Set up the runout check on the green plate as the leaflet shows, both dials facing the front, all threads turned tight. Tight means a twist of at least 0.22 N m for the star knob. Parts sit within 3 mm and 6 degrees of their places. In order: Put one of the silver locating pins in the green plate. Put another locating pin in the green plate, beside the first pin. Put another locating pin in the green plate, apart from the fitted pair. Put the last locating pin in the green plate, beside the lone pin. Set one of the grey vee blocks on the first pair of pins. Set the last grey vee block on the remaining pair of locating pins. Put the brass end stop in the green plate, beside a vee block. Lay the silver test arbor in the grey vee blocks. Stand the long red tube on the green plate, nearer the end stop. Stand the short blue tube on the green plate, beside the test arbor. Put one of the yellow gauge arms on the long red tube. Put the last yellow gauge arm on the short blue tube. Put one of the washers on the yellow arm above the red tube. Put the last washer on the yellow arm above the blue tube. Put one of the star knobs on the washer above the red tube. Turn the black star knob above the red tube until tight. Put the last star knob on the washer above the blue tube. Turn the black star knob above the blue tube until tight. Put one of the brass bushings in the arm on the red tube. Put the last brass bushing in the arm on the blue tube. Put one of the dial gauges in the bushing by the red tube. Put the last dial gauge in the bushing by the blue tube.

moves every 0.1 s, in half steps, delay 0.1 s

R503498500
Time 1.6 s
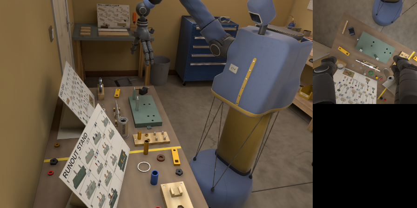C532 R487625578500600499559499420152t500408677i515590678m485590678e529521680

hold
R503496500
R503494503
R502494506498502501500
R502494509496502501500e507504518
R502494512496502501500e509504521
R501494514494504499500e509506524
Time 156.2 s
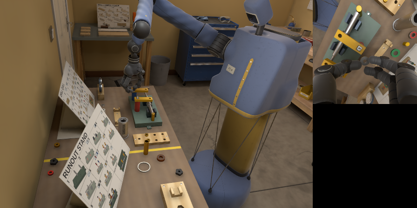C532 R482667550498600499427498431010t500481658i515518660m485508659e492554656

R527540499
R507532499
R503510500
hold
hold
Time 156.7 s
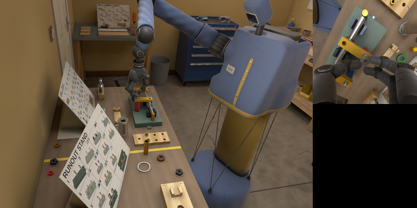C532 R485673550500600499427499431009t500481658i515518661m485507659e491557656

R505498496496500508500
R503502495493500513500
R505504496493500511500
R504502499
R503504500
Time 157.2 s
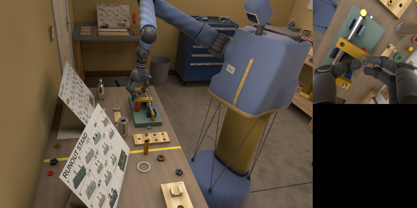C532 R486674550493600495427491432009t500481658i515518661m485507659e491558658

R502508499
R503514497
R504518499e496508495
R506514501
hold
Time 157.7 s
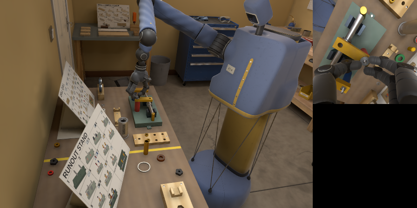C532 R486679550493600495427492432008t500481658i515517661m485507659e490559657

R504496499
hold
Rt500502500i500496498
Rt500501500i500499499
R504496499501500502500t500499500i500501500m500501500
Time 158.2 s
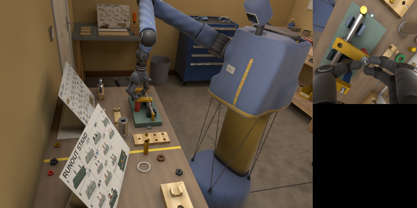C532 R486678550493600495427491432008t500482658i515518661m485507659e490559657

Rt500497500i500502500m500503500
Rt500496500i500504500m500504500
Rt500495500i500505500m500505500
Rt500496500m500512501
Rt500498500m500511501
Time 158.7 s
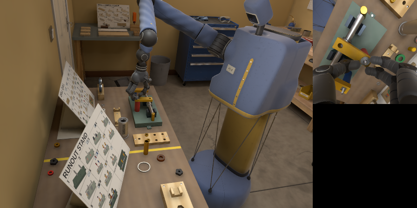C532 R486678550492600495427491432019t500476658i515522661m485514659e490559656

Ri500500499
hold
R503492500t500498500i500502499m500504500
R503464500i500502500
R496438501500496500500
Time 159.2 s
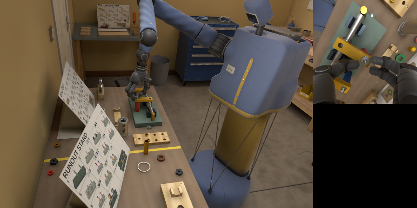C532 R486676550492600495427491432027t500474658i515524660m485524660e491558657

R472448510503476500500
R446480515504452499500e505496516
R429512521507436499500e500506510
R426530523507430499500e494516505
R429538524506426501500e491522502
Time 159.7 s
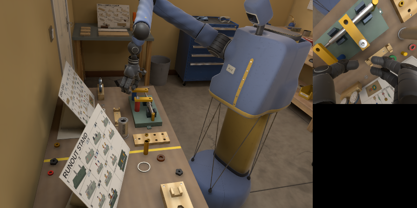C532 R471673554495600496464495407028t500474658i515524660m485525660e492557660

R432536521506424501500e492516496
R435534521506424501500e492514491
R434534520506422501500e491512489
R432536521503422500500e492510486
R432536521503424500500
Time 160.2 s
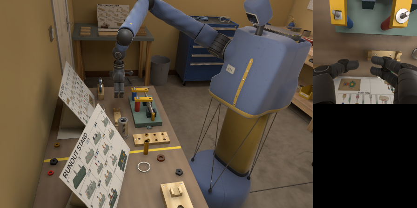C532 R452683560498600498535499406028t500474658i515524660m485525660e490560658

R431538522503424500500
R428542522503424500500
R431548522503430500500e480540478
R437554520503440500500e471572490
R457558514501460502500e470588501
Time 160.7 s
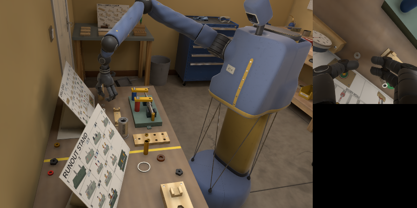C532 R431698566501600500587500451028t500474658i515524660m485525660e486568653

R481554508500482500500e476584509
R497532503500494503500e485556507
R503508500
R503494497
hold
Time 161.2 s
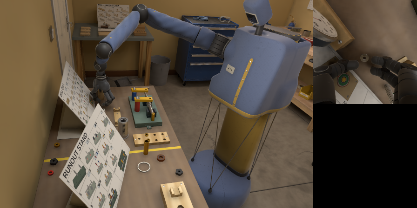C532 R430705567500600500589500455028t500474658i515524660m485525660e483579655

R502498499
R500506500
R500512503
R501514502
R503516500500500500500e492530496
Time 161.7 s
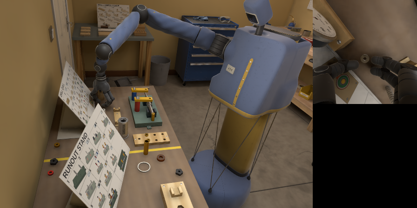C532 R429707567500600500589500455028t500474658i515524660m485525660e482581655

R502512499e492534499
R503508500e493528498
R503502500500500500500e496518498
hold
Rm500500501
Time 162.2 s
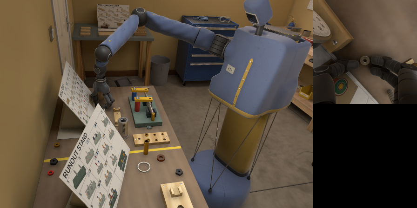C532 R429710567500600500589500455028t500474658i515524660m485525659e482586655

Rt500505501i500497501m500498501
Rt500506501i500496501m500496501
Rt500505500i500495500m500495500
Rt500503500i500495500m500495500
Rt500503500i500495500m500495500
Rt500499500i500499500m500495500
